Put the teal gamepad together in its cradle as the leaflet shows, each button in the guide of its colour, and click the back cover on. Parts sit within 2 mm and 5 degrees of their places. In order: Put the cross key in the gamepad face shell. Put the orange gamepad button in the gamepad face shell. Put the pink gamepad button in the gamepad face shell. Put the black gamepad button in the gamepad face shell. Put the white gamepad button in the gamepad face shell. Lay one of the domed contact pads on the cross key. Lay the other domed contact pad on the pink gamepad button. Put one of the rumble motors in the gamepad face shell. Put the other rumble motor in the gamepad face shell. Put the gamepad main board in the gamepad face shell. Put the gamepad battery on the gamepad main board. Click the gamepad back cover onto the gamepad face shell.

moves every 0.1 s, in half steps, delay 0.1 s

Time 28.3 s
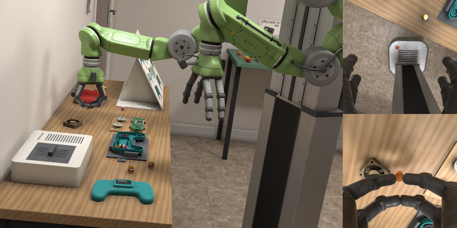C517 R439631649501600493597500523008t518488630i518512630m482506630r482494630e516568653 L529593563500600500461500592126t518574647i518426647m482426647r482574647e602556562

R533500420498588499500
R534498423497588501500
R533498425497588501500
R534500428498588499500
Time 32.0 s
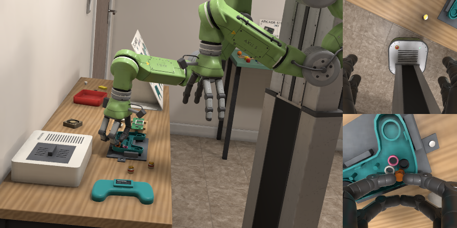C517 R466640598492600504461500408008t518488630i518512630m482506630r482494630e534580641 L529593563500600500461500592126t518574647i518426647m482426647r482574647e601556562

R500502500
R500504500
R502502501
Ri500497499m500498499r500502499
R502500501t500501500i500499500m500499500r500501500
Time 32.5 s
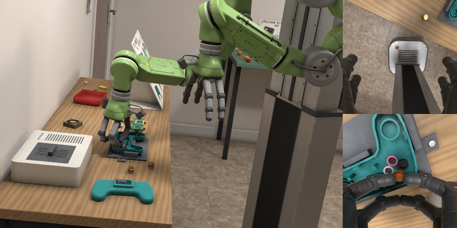C517 R466640598492600503461500408008t518488630i518512630m482506630r482494630e534581640 L529593563500600500461500592126t518574647i518426647m482426647r482574647e602556562

Rt500499500i500501500m500501500r500499500
Rt500498500i500502500m500501500r500499500
Rt500497500i500503500m500502500r500498500
Rt500497500i500503500m500507500r500493500
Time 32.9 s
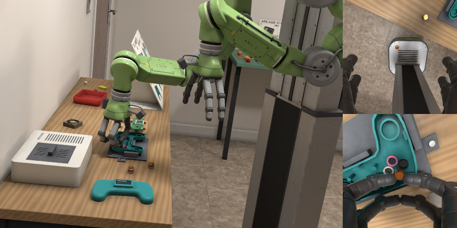C517 R466640598492600503461500408010t518487630i518513631m482508631r482492631e534581640 L529593563500600500461500592126t518574647i518426647m482426647r482574647e601556562

Rt500499500i500501500
hold
hold
hold
